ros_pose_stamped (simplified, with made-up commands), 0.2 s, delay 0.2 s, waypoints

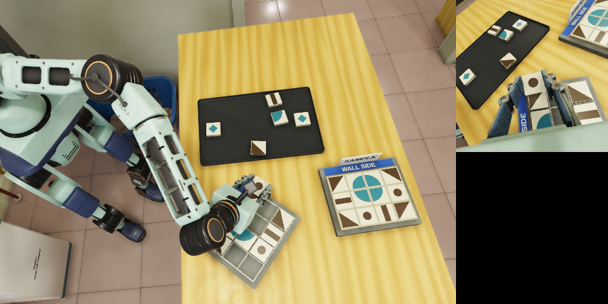R 682 104 88, 10 70 -70, 99 -15 -1, 44. Base. Camera 794 -154 880, -26 36 -90, 90 43 -9
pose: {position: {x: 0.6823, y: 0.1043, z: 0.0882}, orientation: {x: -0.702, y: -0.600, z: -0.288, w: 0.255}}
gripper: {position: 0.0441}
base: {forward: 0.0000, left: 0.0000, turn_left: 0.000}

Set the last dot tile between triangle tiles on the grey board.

pose: {position: {x: 0.7225, y: 0.0652, z: 0.0672}, orientation: {x: -0.713, y: -0.586, z: -0.296, w: 0.247}}
gripper: {position: 0.0363}
